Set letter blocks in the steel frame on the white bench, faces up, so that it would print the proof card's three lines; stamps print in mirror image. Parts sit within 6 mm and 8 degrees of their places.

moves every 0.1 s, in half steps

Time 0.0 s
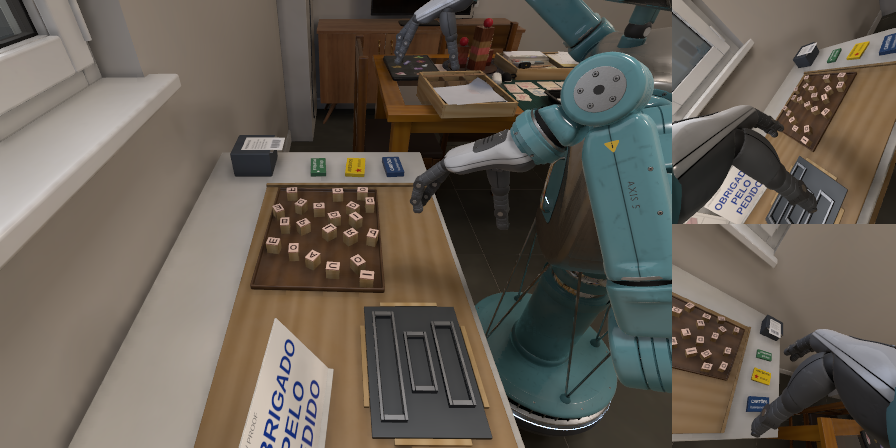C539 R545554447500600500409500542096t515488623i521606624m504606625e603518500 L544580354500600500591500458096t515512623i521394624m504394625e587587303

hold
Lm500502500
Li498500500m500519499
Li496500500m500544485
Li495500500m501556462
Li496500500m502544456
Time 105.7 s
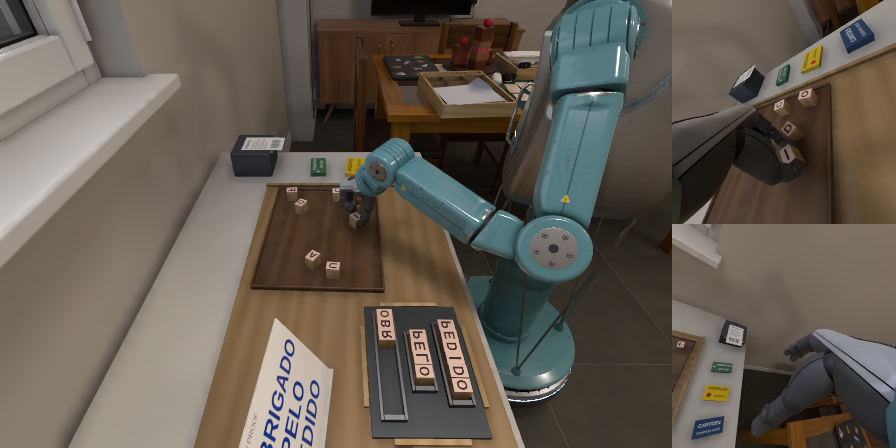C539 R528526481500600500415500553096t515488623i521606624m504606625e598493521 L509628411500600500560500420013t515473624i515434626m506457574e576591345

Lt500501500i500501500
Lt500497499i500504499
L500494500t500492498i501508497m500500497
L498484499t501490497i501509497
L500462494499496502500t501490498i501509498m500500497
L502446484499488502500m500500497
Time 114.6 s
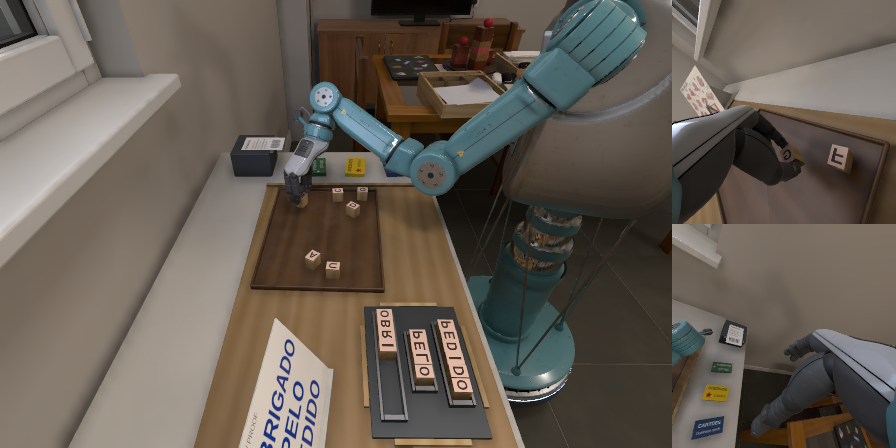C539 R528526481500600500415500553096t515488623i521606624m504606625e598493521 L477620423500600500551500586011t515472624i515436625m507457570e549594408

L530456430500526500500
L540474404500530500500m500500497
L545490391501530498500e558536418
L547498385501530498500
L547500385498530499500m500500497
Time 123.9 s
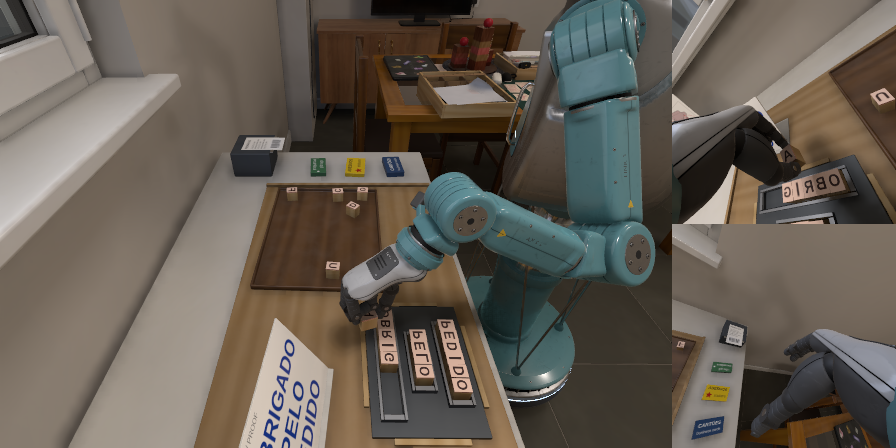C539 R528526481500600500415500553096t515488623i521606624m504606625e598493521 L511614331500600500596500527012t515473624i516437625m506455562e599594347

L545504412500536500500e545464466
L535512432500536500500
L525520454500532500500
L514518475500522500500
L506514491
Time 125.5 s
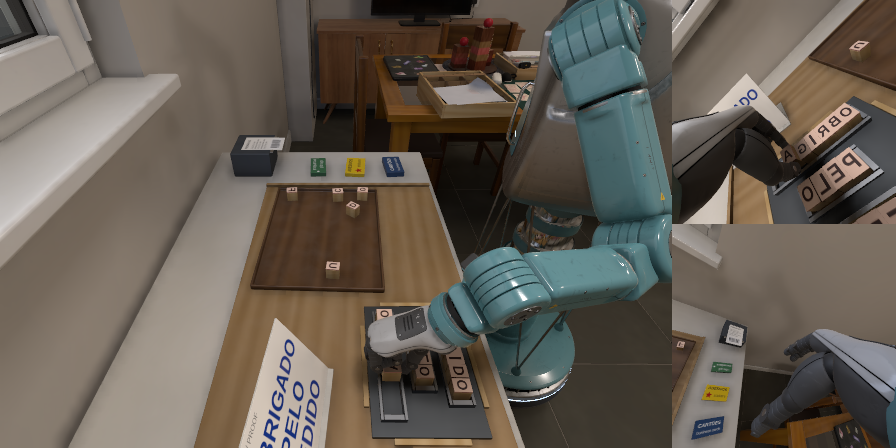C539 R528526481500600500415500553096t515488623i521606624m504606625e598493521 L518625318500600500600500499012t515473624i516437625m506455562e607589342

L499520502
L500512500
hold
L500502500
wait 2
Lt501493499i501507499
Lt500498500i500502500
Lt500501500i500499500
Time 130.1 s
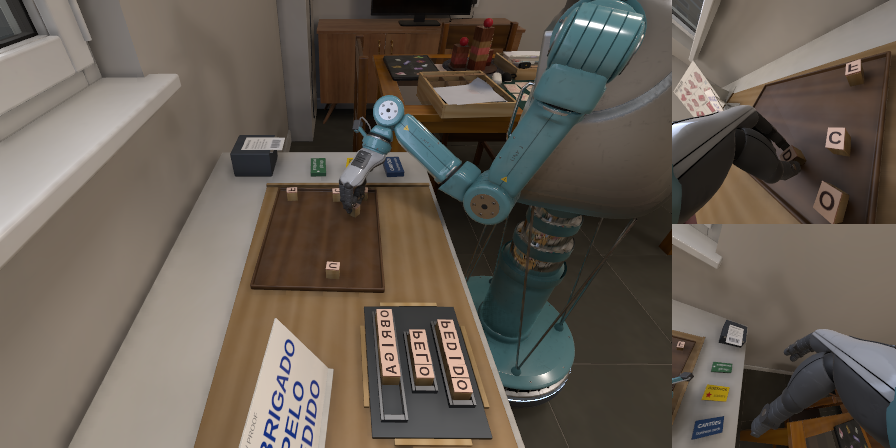C539 R528526481500600500415500553096t515488623i521606624m504606625e598493521 L508627421500600500562500579008t515471625i515439626m507456574e578607402

Lt500496499i501506498m500500499
Lt501491497i502509496m500500497
L498500499t501490497
L500492500t501489497i501509497m500500497
L500482500m500500497
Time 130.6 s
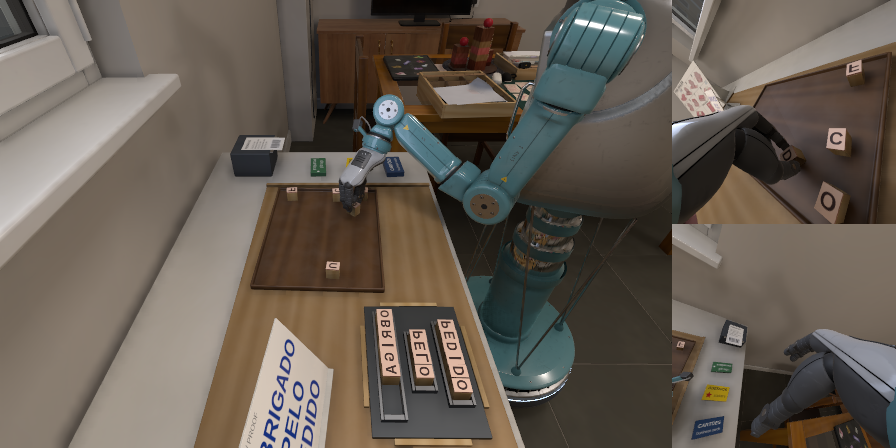C539 R528526481500600500415500553096t515488623i521606624m504606625e598493521 L508626421500600500561500579007t515471624i516440625m507456571e578607402

L500462494500504500500m500500497
L501444481500512500500m500500497e498498510
L505446448501530498500e511504477
L510458416500550500500m500500497e517510412
L512476389500568500500e531506360
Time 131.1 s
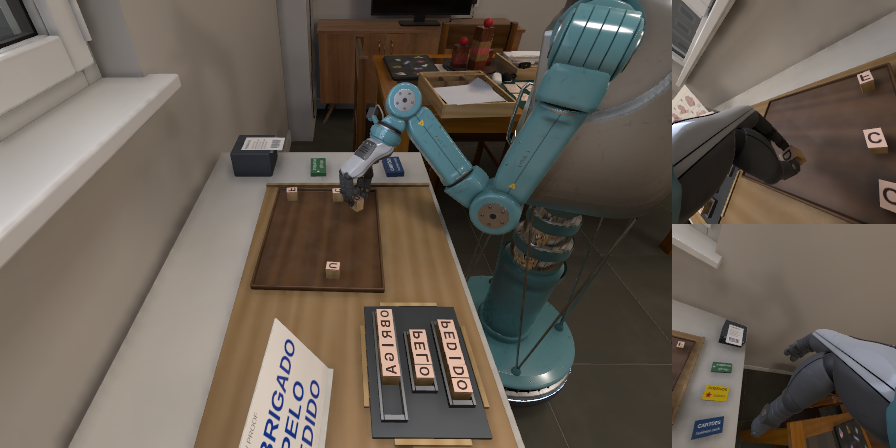C539 R528526481500600499415500553096t515488623i521606624m504606625e598493521 L509615408500600500581500559007t515470624i516440625m507456567e579608395

L512492376500578500500e555492343
L513500374500580500500m500500497
L515506379500578500500
L512522397500568500500
L510540420502552501500
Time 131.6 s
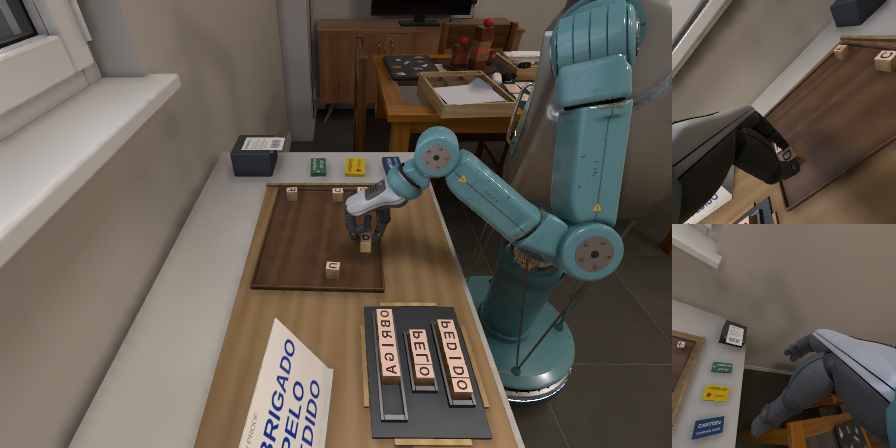C539 R528526481500600500415500553096t515488623i521606624m504606625e598493521 L512618378500600499600500496007t515470624i516440625m507456563e596601357

L506552453502530501500
L504554480
L501540496500502500500
L500522500
L500510500
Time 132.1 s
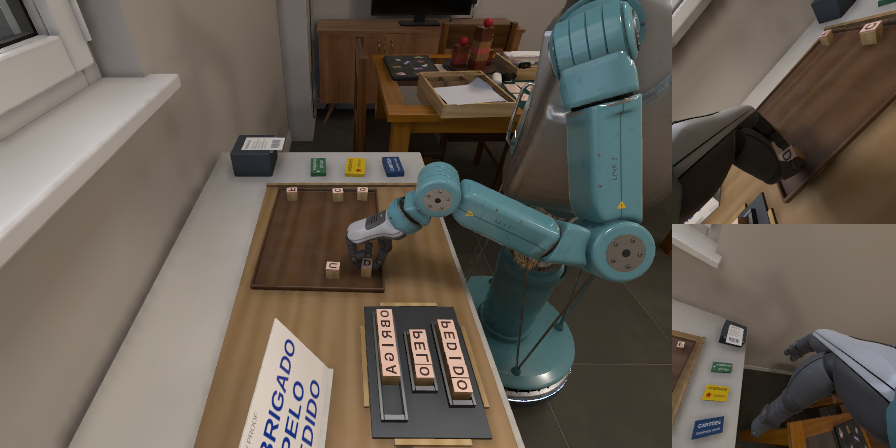C539 R528526481500600500415500553096t515488623i521606624m504606625e598493521 L513627373500600500599500487007t515470624i516440625m507456563e604597353

hold
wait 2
Lt501495499i501505499
Lt501500500i500501500
Lt500501500i500499500
L499500502t500502500i500499500
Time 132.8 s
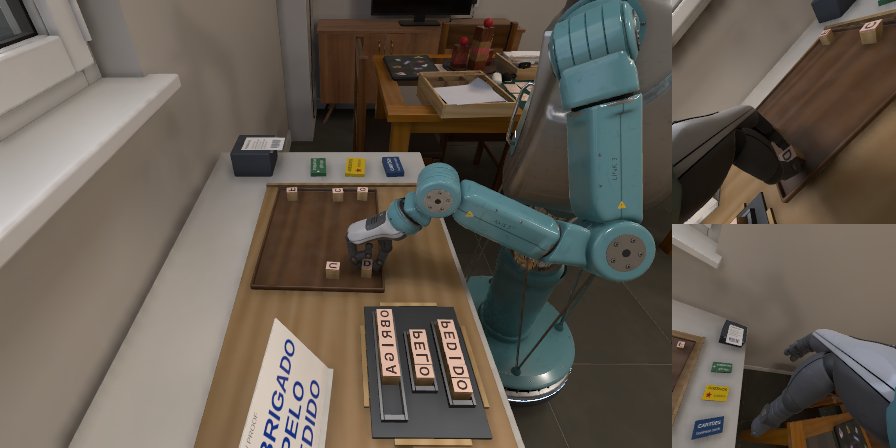C539 R528526481500600500415500553096t515488623i521606624m504606625e598493521 L513628373500600500599500487008t515471624i516439626m507456563e604598353

Lt500502500i500498500
L500498500t500503500i500497500
L500494500t500508500i500490500m500500503
L500486500500498500500t500509500i500488500m500501504
L500476500500496500500t500506500m500502506
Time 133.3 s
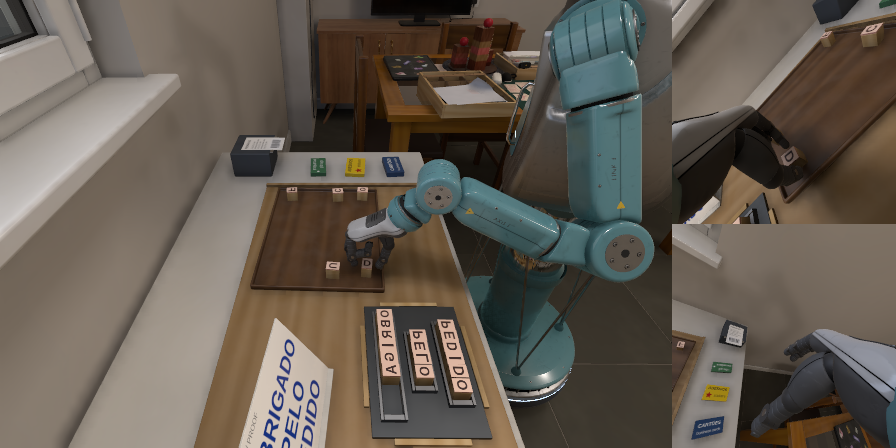C539 R528526481500600500415500553096t515488623i521606624m504606625e598493521 L513626373500600500599500487020t515479624i516431626m507456566e604598353

L500470500500490500500m500501507
L500478500500474500500m499500506
L500490500500454500500m499499505
L500498500500438500500e487530555
L500500500500428500500e479524548
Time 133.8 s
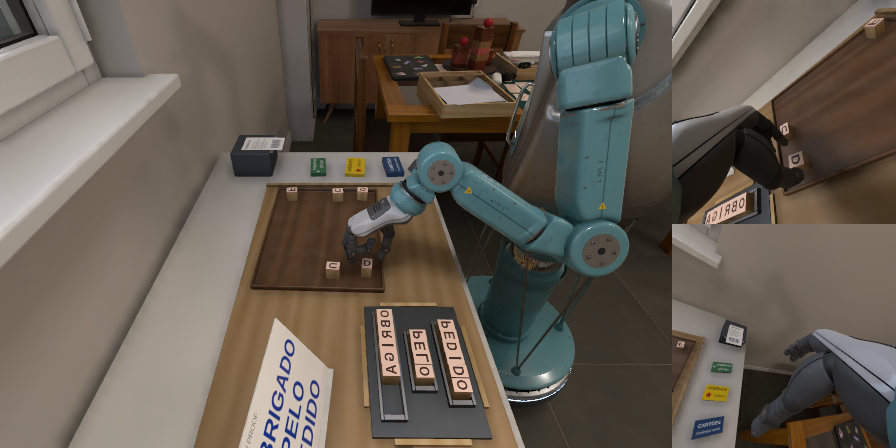C539 R528526481500600500415500553096t515488623i521606624m504606625e598493521 L513622373500600501597500525025t515481624i516425626m506457574e601602361

L499498502498424499500e468516533
L500500500498424499500e458516537
L500500500500422500500e451514532
L502500501500422500500e445514536
L501498498498424499500
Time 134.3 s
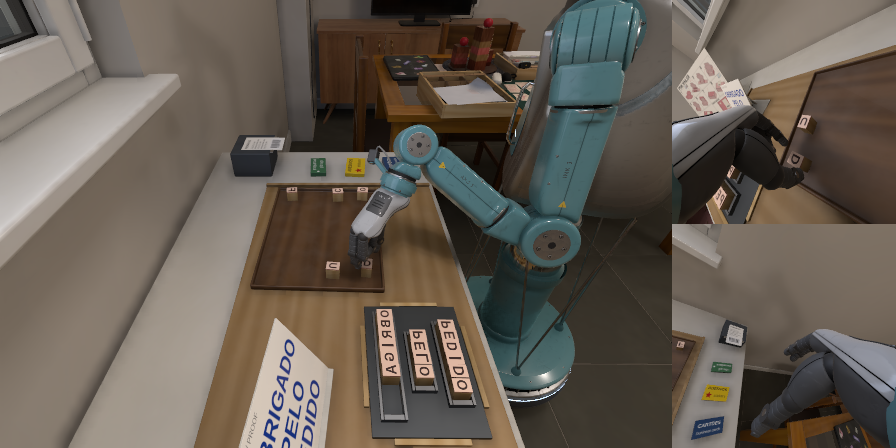C539 R528526481500600500415500553096t515488623i521606624m504606625e598493521 L513622373500600500557500582025t515481624i516425626m506457574e590606370

L500500500500426500500e452518599
L499500502500434500500e461514627
L501502503498448499500e470504615
L500502500498468499500e480498574
L501502498498486499500
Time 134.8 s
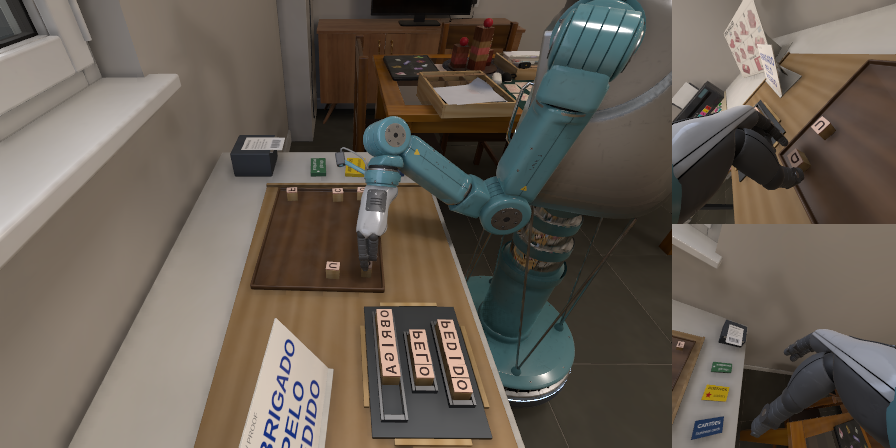C539 R528526481500600500415500553096t515488623i521606624m504606625e598493521 L513622374500600500515500599025t515481624i516425626m506457574e581608395

Le499498514
hold
L500500500500500500500
hold
L500502500t500497500i499503500
L500508500t500495500i499506500
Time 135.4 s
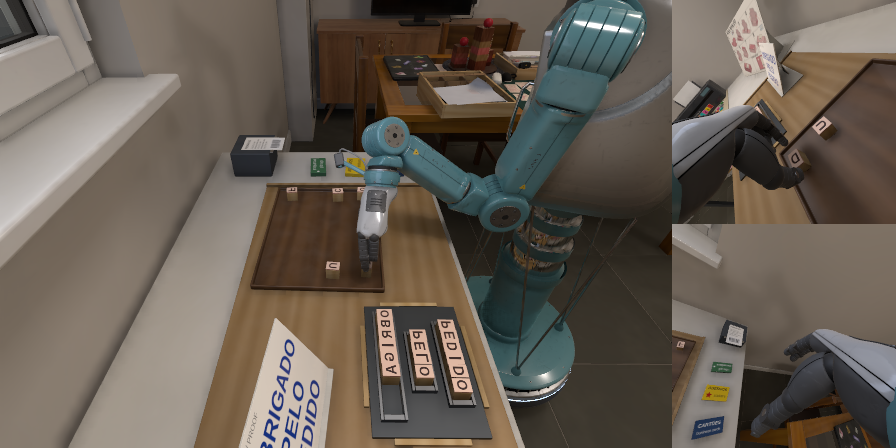C539 R528526481500600500415500553096t515488623i521606624m504606625e598493521 L513622373500600500513500599025t515481624i515426626m506457574e581608397

L500518500t500495500e509502488
L500524500t500495500i500506500e511504487
L500524500t500496500i500507500
L500516500t500496500i500507500
L500508500t500496500i501507500
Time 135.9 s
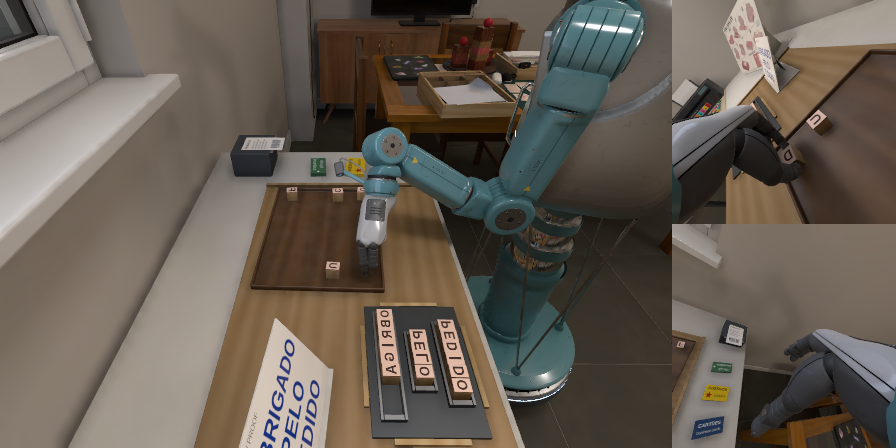C539 R528526481500600500415500553096t515488623i521606624m504606625e598493521 L513627374500600500513500599013t515474624i515435626m506457574e583609396

Lt500499500i500503499
Lt500497499i501506498m500500499
Lt501492498i501509497m500500497
Lt501490497i501510497
L500494500m500500497
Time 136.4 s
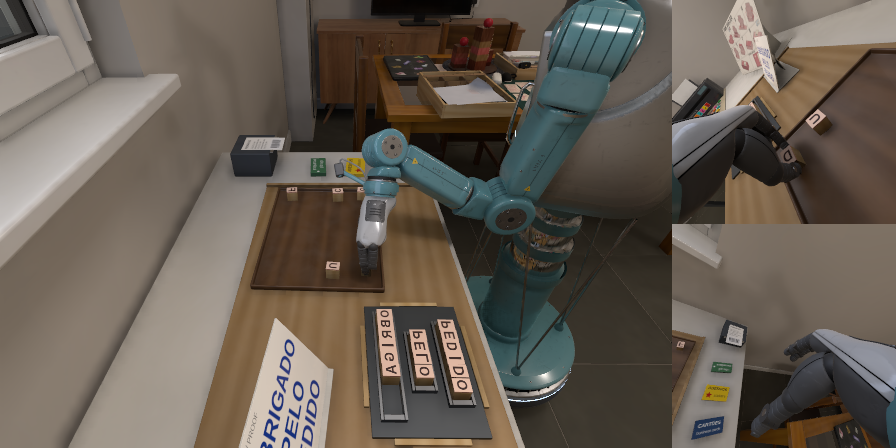C539 R528526481500600500415500553096t515488623i521606624m504606625e598493521 L513627373500600500513500599012t515474624i515437625m506457573e583609396

L500484500500502500500m500500497
L500466496500504500500m500500497
L503450488500508500500m500500497e482496497
L503446465500522500500e489498479
L504454439501540498500m500500497
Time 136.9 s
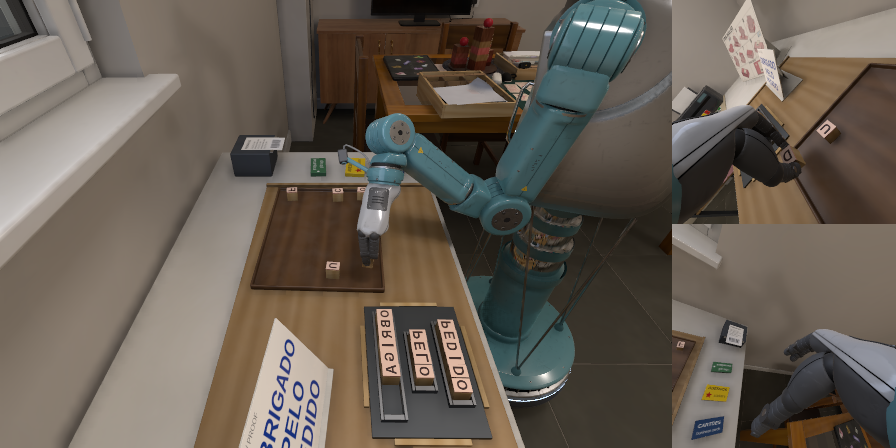C539 R528526481500600500415500553096t515488623i521606624m504606625e598493521 L513618370500600500521500598012t515474624i515437625m506456568e581608394

L508472413501558498500e532500407
L511486397500570500500m500500497e558492390
L512494389499574502500e571482386
L510498386499576502500m500499497e579464374
L510502388500576500500e575450379
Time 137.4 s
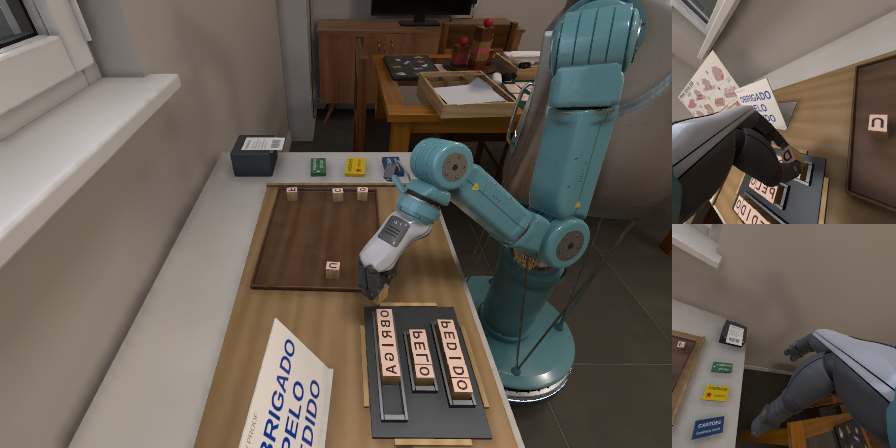C539 R528526481500600500415500553096t515488623i521606624m504606625e598493521 L516614343501600499574500567012t515473624i515437625m506456565e595605366

L510500388502576501500e560444397
L512502389502574501500e541442413
L511506395502570501500e523444425
L507514417501556503500
L506522442499540502500
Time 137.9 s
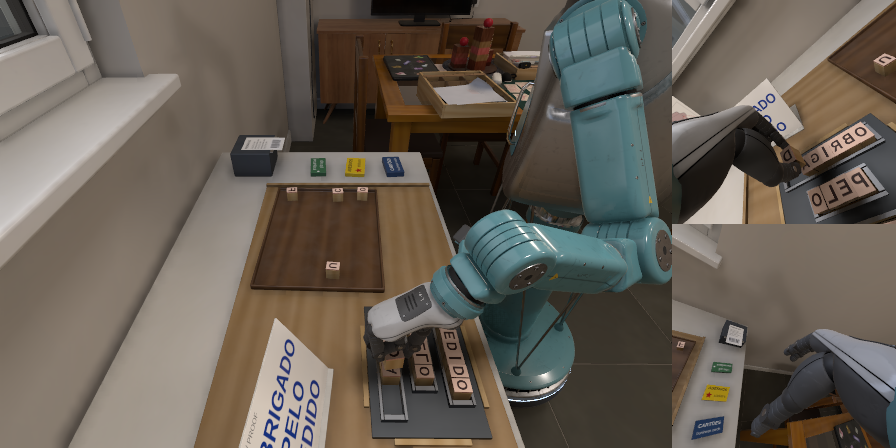C539 R528526481500600500415500553096t515488623i521606624m504606625e598493521 L518615316500600500599500510012t515473624i515437625m506455563e603590343

L504520469499522502500
L502512490500510500500
L500508500
hold
hold
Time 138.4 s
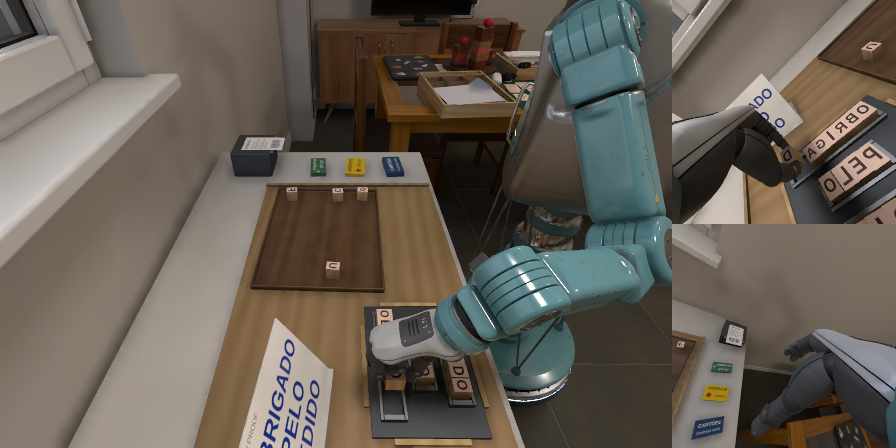C539 R528526481500600500415500553096t515488623i521606624m504606625e598493521 L518618312500600500600500500012t515473624i515437625m506455563e603589341

hold
L500504500
L499512502
L499522502502500501500
L499528502
L500528504
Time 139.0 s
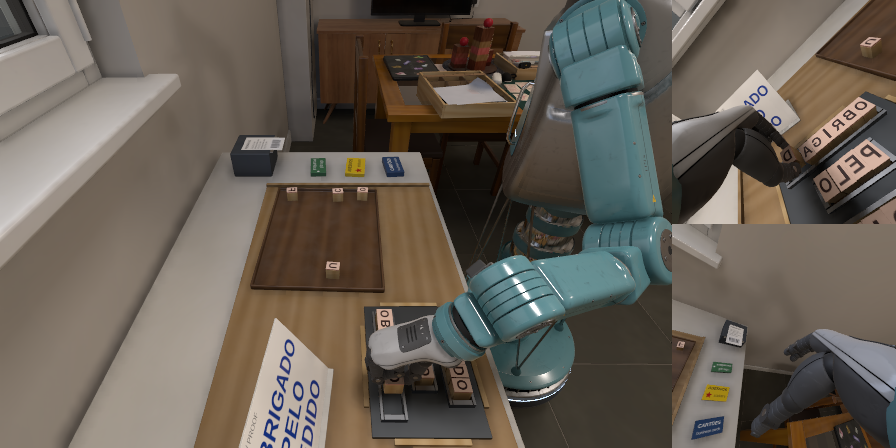C539 R528526481500600500415500553096t515488623i521606624m504606625e598493521 L518622312500600501600500500012t515473624i515437625m506455563e603590342

L500526504
L499520502
L500514500
hold
hold
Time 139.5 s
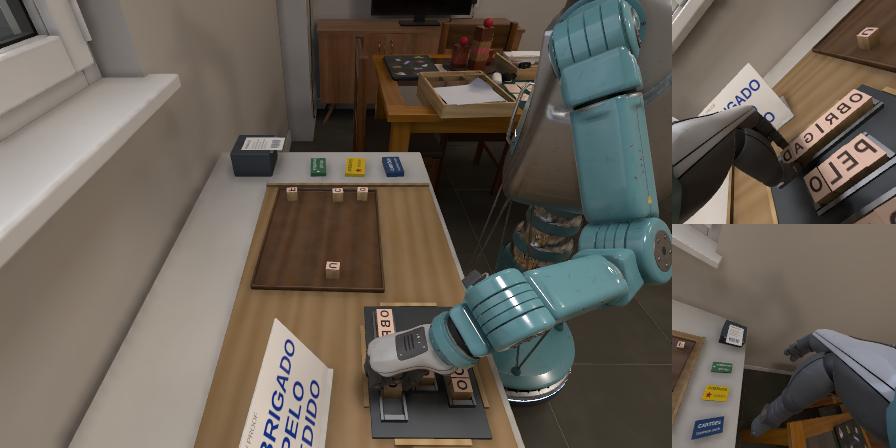C539 R528526481500600500415500553096t515488623i521606624m504606625e598493521 L518627313500600501600500500012t515474624i515437625m506455563e603591344

hold
Lt500495499i500504499
Lt501500500i500501500
Lt500501500i500499500
Lt500502500i500498500
L498502499t500502500i500498500
L497500501t500503500i500497500
L497492501t500507500i500491500m500500503
L496480505t500506500i500491500m500500505
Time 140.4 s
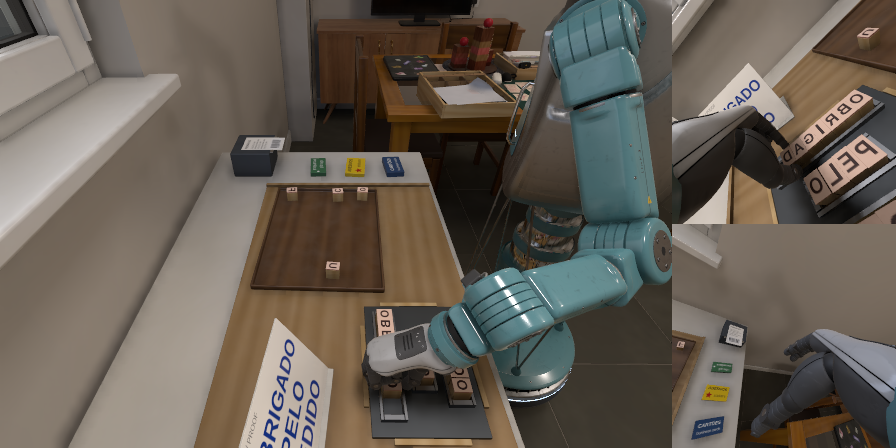C539 R528526481500600500415500553096t515488623i521606624m504606625e598493521 L518627313500600501600500500017t515477624i515434626m506455563e603591344

L497464518t500503500m500500506
L498452542498502499500m500500506
L498458577m500500506
L496474608500504500500m500501505
L495490627m500500502
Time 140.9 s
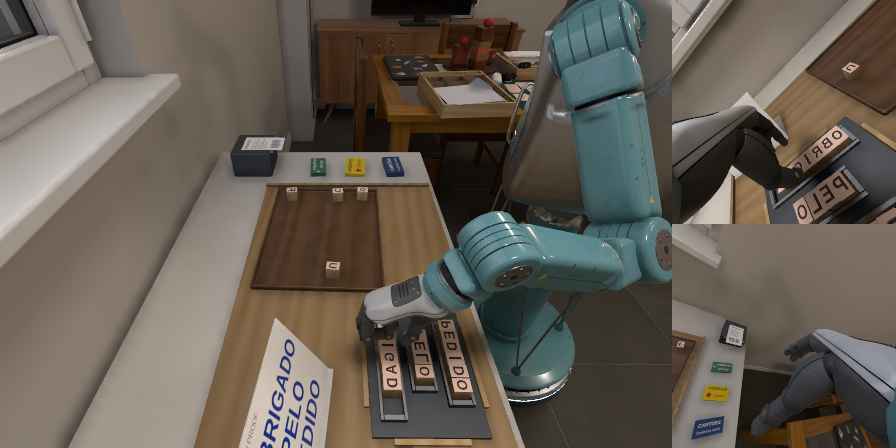C539 R528526481500600500415500553096t515488623i521606624m504606625e598493521 L517617328500600500600500498025t515481624i515425626m506456573e605592346

L496498632502504501500m500500501
L496500632m500500501e499532547
L497500634500504500500e490532548
L495500633500504500500e484530547
L496498632e479520531
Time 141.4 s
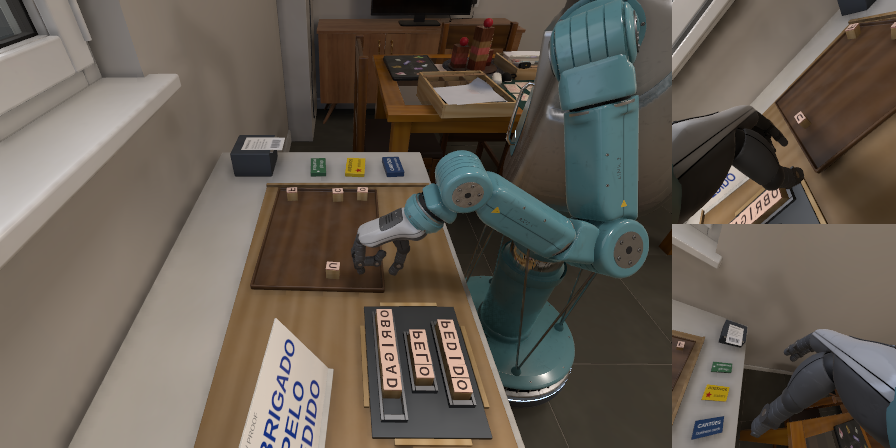C539 R528526481500600500415500553096t515488623i521606624m504606625e598493521 L516617364500600499600500495025t515481624i515425626m506456574e605600358

L496500632503504499500e473514519
L497500632e464518531
L495500633500504500500e457524550
L495500633500504500500e446520539
L497502634500504500500e443516542
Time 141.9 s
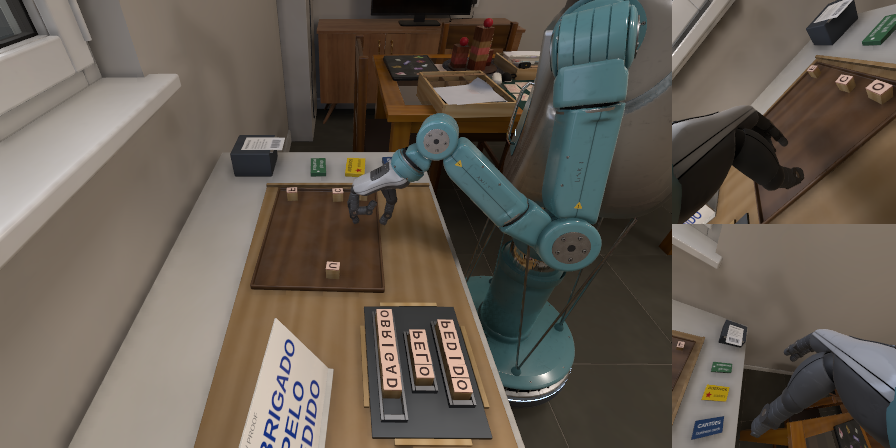C539 R528526481500600500415500553096t515488623i521606624m504606625e598493521 L515617399500600499600500493025t515481624i515425626m506456574e594605367

L497502632500504500500e442518559
L497500632502504501500e436512559
L497504628503504499500e440506560
L497516606501504498500e451500543
L498526581500504500500e469498529
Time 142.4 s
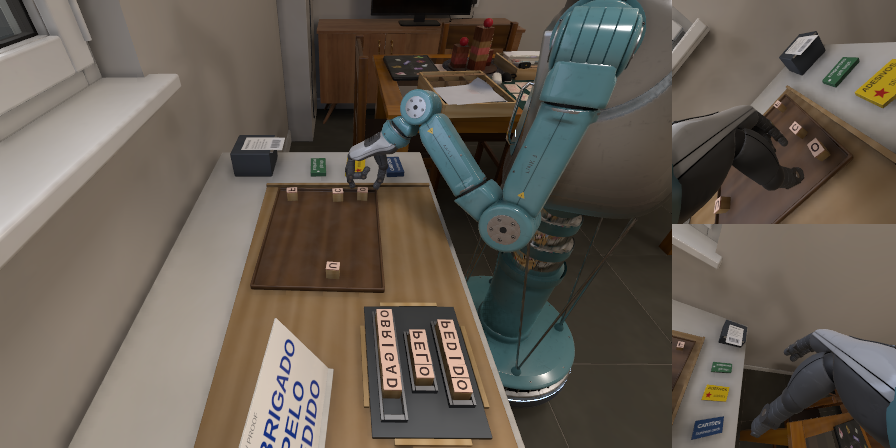C539 R528526481500600500415500553096t515488623i521606624m504606625e598493521 L514618432500600499599500490025t515481624i515425626m506456574e579607382

L500524545e489500513
L501518520
hold
hold
hold
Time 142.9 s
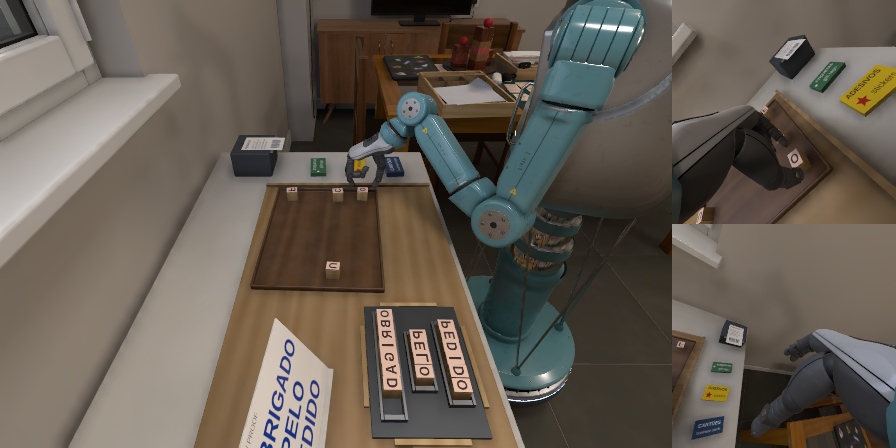C539 R528526481500600500415500553096t515488623i521606624m504606625e598493521 L515622438500600499599500489025t515481624i515425626m506456574e578607383

L499510497500502500500t500498501i500504500
L499520497500504500500t500496501i500506500
L499524497t500496500
L498524499t500495500i500506500
L500518500t500494500i500506500
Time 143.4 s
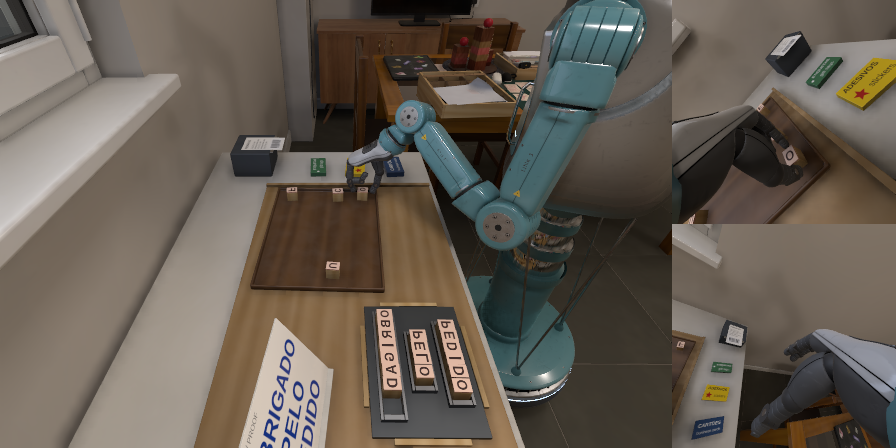C539 R528526481500600500415500553096t515488623i521606624m504606625e598493521 L514627438500600499599500487018t516477625i515431626m506456574e579607381

L500508500i500506500
Lt500495500i500506500
Lt500499500i500502500
Lt500495498i501505498m500500499
Lt500491497i501509497m500500497
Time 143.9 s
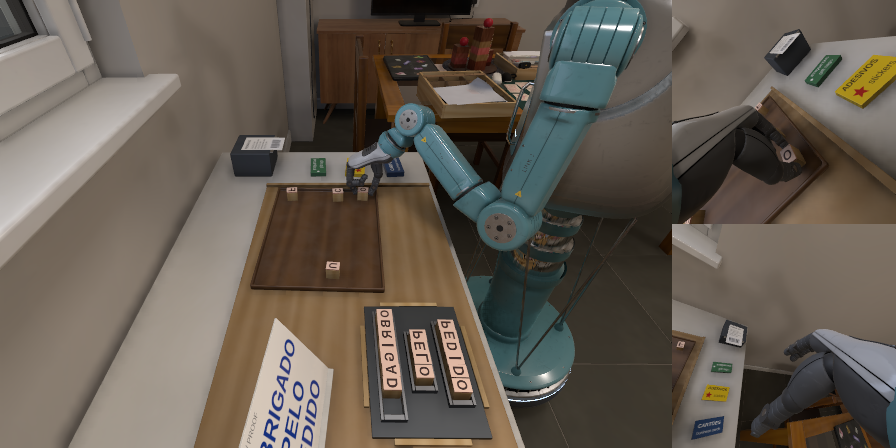C539 R528526481500600500415500553096t515488623i521606624m504606625e598493521 L514628438500600499599500487012t516473625i516436626m506456574e580607381

L500492500t500490497i501510497
L501482498m500500497
L501462492m500500497
L501444481503498499500t501491498m500500497
L501444449m500500497
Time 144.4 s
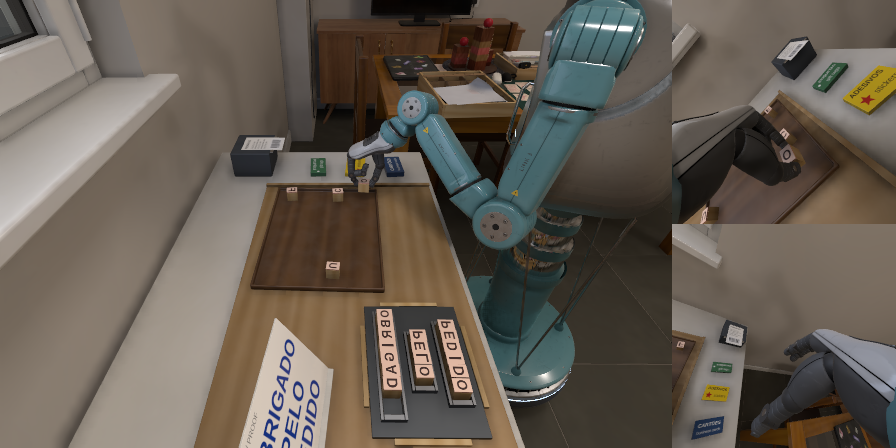C539 R528526481500600500415500553096t515488623i521606624m504606625e598493521 L514620436500600500599500488011t515473624i515436625m506456570e578607382

L503456415500498500500
L505476390498498499500m500500497
L503492377498496499500
L504500370500496500500
L504500370500496500500m500500497
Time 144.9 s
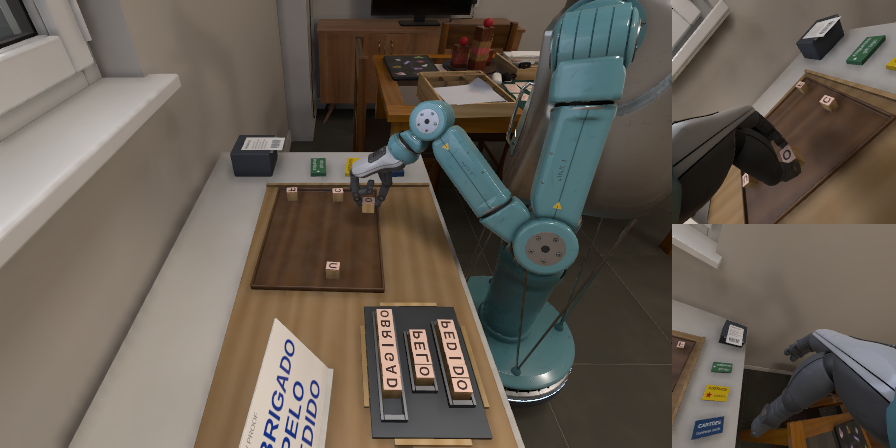C539 R528526481500600500415500553096t515488623i521606624m504606625e598493521 L515614407500600500600500490011t515473624i515436625m506456566e586603363

L506500371
L504500370
L504500368500496500500m500499498
L504500368
L504500368497496501500
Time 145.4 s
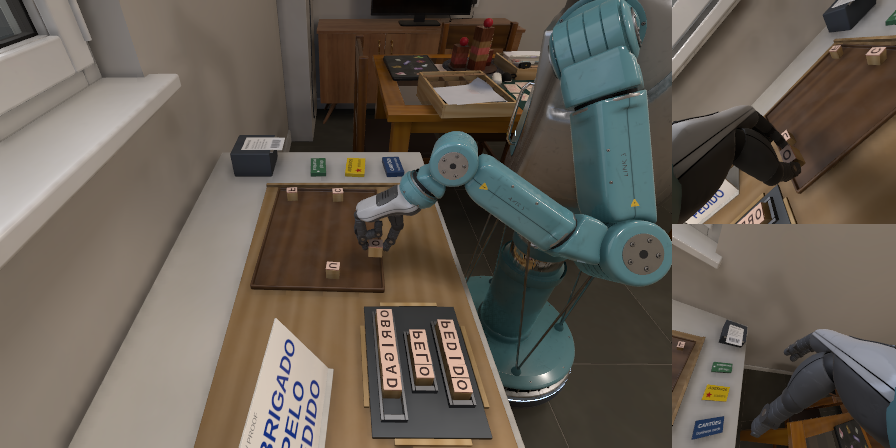C539 R528526481500600500415500553096t515488623i521606624m504606625e598493521 L516614369500600501600500492012t515473624i515436625m506455562e603593346

L504500370497496501500
L506500371500496500500
L504500370500496500500
L504500370500496500500
L506500371498496499500
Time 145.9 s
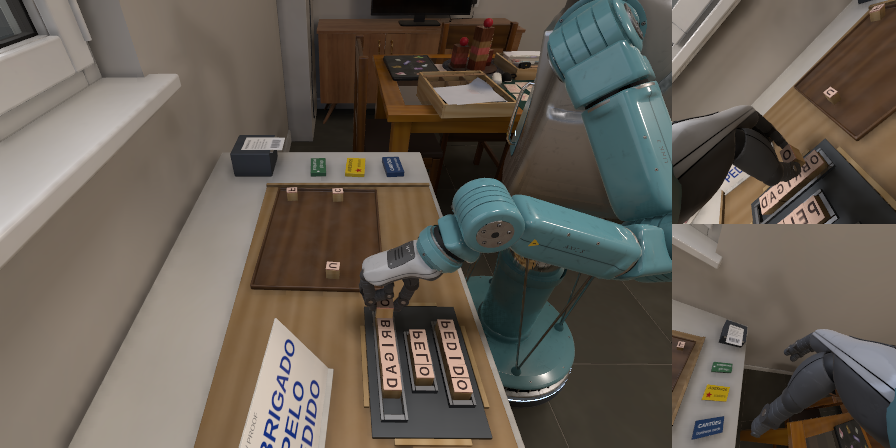C539 R528526481500600500415500553096t515488623i521606624m504606625e598493521 L517614335500600501600500496012t515473624i515436625m506455562e610583338

L506502371498496499500
L504504375497496501500
L504512396499496502500
L503520422500496500500
L502520456
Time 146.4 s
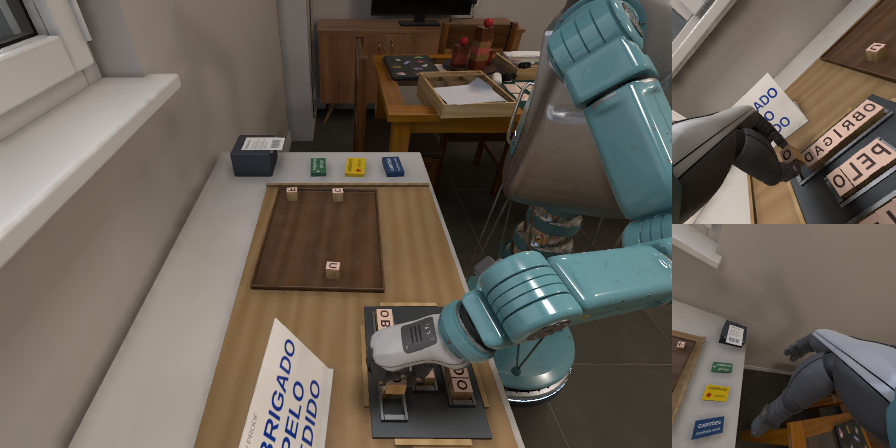C539 R528526481500600500415500553096t515488623i521606624m504606625e598493521 L518617308500600501600500499012t515473624i515436625m506455562e607578333

L500514483
hold
L500502500
hold
hold
L500506500
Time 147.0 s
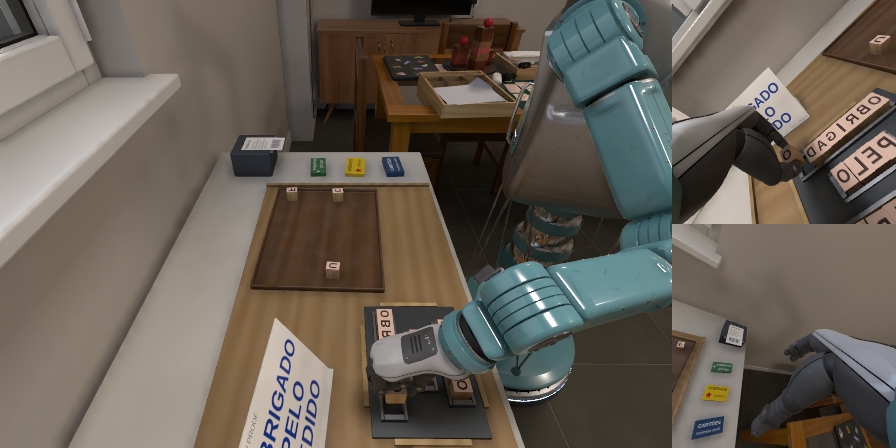C539 R528526481500600500415500553096t515488623i521606624m504606625e598493521 L518618307500600501600500499012t515473624i515436625m506455562e607578333

L501514498499500502500
L500522500
L501528503
L501530503
L501528503
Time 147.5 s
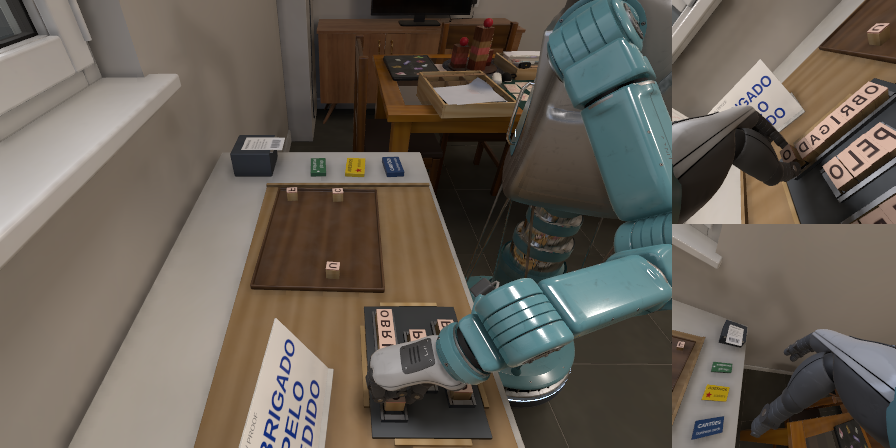C539 R528526481500600500415500553096t515488623i521606624m504606625e598493521 L518625307499600500600501499012t515473624i515436625m506455562e607580334

L499522502
L500514500
L500508500
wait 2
Lt501495499i501504499
Lt501500500i500501500
Lt500501500i500499500
Lt500502500i500498500
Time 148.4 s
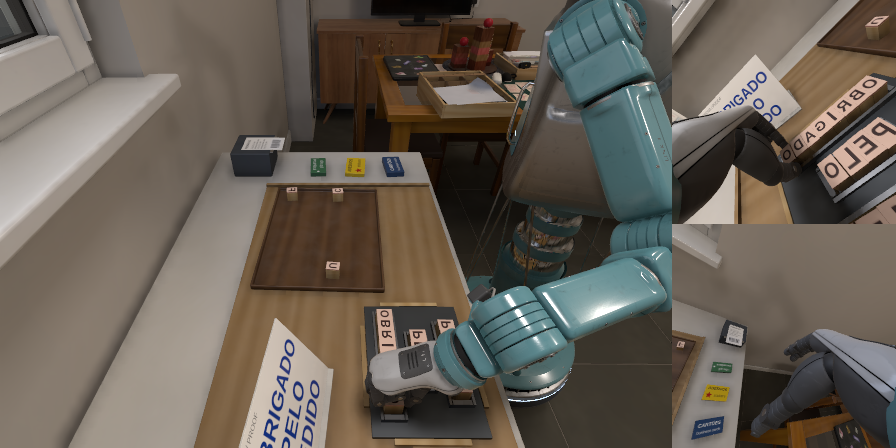C539 R528526481500600500415500553096t515488623i521606624m504606625e598493521 L518627307499600500600501499014t516474624i515435626m506455562e607582335

L500502500499500497500t500502500i500498500
L500500500t500503500i500497500
L500492500t500507500i500491500m500501504
L500480500t500506500m500502507
L500458500t500504500m500502508
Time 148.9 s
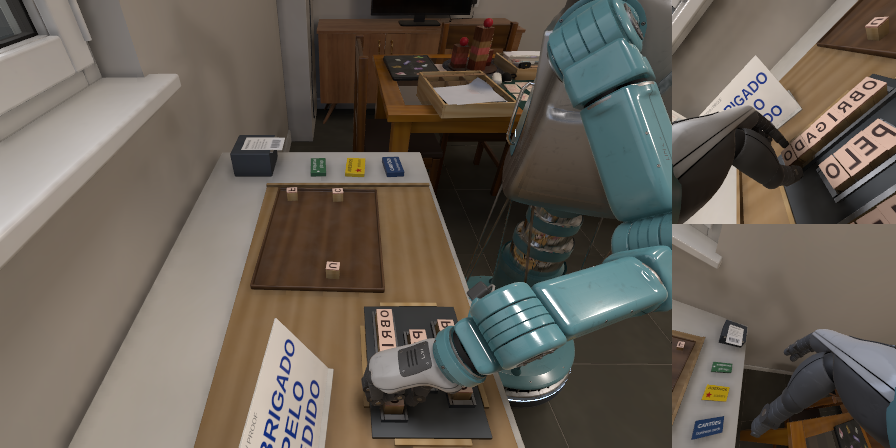C539 R528526481500600500415500553096t515488623i521606624m504606625e598493521 L518626307500600500600500499023t515480624i515427626m506456566e607581335

L500438500m500501507
L500426500m500499505
L498420499m500499504
L498422499
L500428500
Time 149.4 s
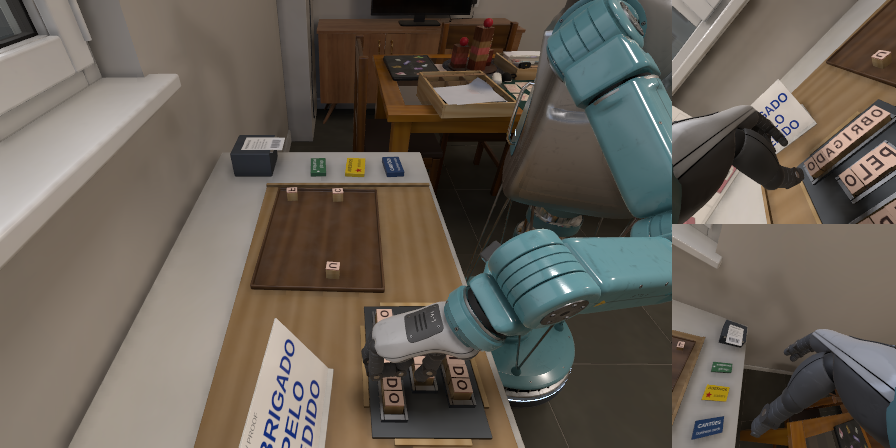C539 R528526481500600500415500553096t515488623i521606624m504606625e598493521 L518607307500600500600500499025t515481624i515425625m506456574e607574330

L502446501
L500468500
L498486499
hold
hold
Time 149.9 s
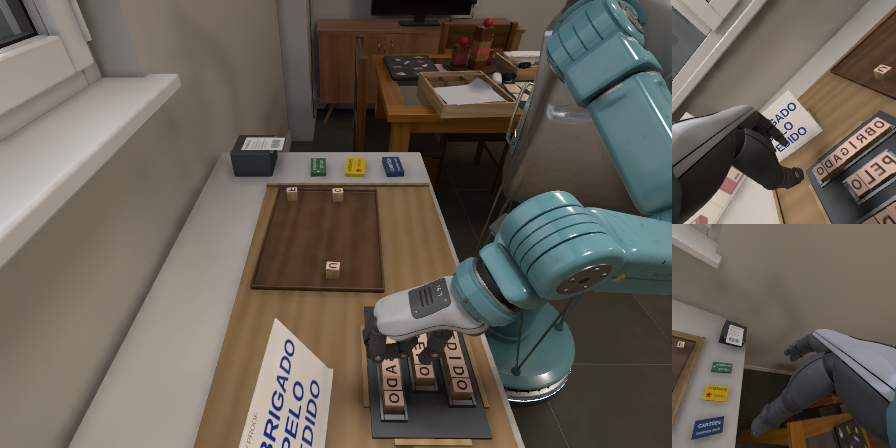C539 R528526481500600500415500553096t515488623i521606624m504606625e598493521 L518599307500600500600500499025t515481624i515425625m506456574e606571328

hold
hold
hold
hold
hold
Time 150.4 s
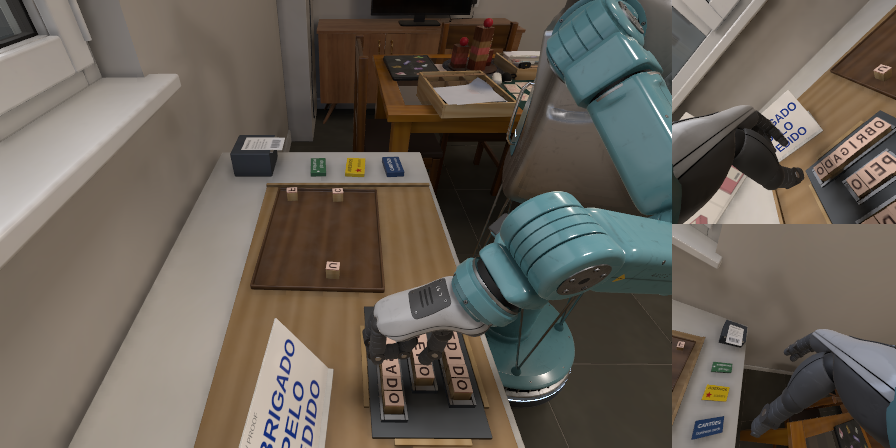C539 R528526481500600500415500553096t515488623i521606624m504606625e598493521 L518599307500600500600500499025t515481624i515425625m506456574e606571328

hold
hold
hold
hold
hold
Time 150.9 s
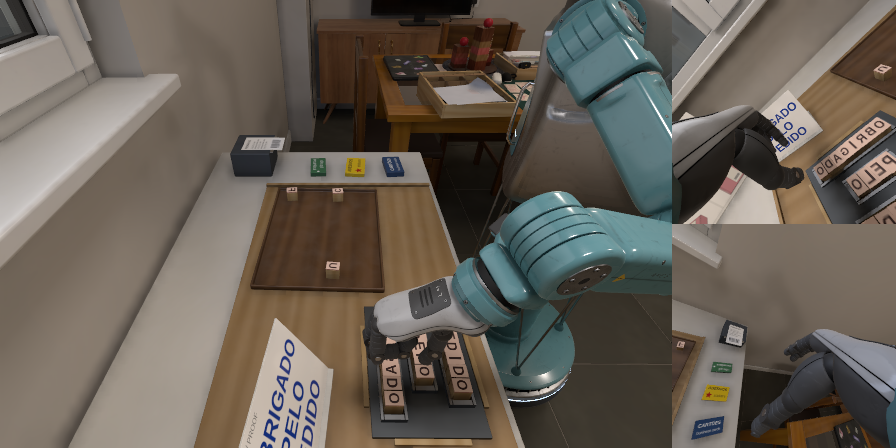C539 R528526481500600500415500553096t515488623i521606624m504606625e598493521 L518599307500600500600500499025t515481624i515425625m506456574e606571328

done
